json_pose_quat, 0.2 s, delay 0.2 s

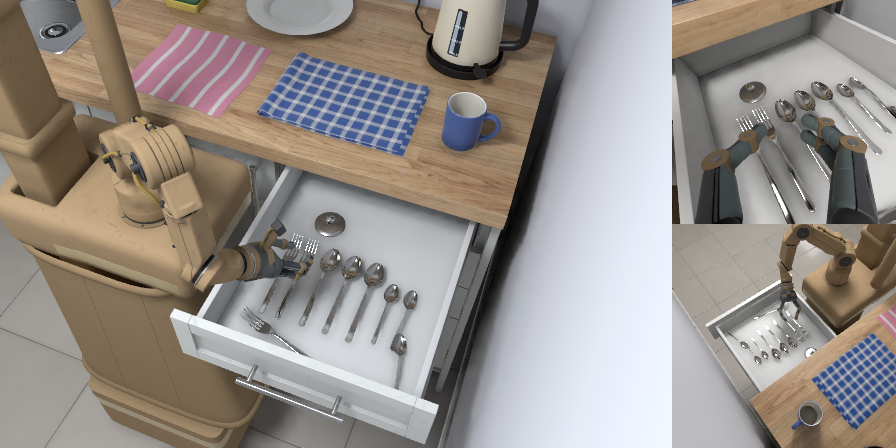R 350 26 110, 39 73 -56, 87 -49 -2, 34, tips 0 -25 122, 10 24 123, -10 23 123. Camera 647 -599 1081, -21 58 -79, 93 36 2
{"arm": {"position": [0.350, 0.026, 0.110], "rotation": [0.246, -0.765, -0.442, -0.398], "gripper": 0.034, "thumb": [0.000, -0.025, 0.122], "index": [0.010, 0.024, 0.123], "middle": [-0.010, 0.023, 0.123]}}

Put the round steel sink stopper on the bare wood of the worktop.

{"arm": {"position": [0.331, 0.125, 0.074], "rotation": [0.224, -0.675, -0.574, -0.405], "thumb": [0.000, -0.024, 0.122], "middle": [-0.010, 0.024, 0.123]}}
